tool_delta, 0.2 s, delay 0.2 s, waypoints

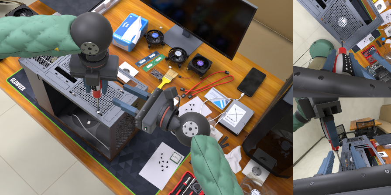R -4 706 441, -86 11 50, 51 0 86, 42. L -73 695 452, 0 100 0, 100 0 -6, 31. Camera 1139, 7 85 52, 100 -9 0

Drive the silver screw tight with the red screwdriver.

R500500500500500499500 L500500499500499395490
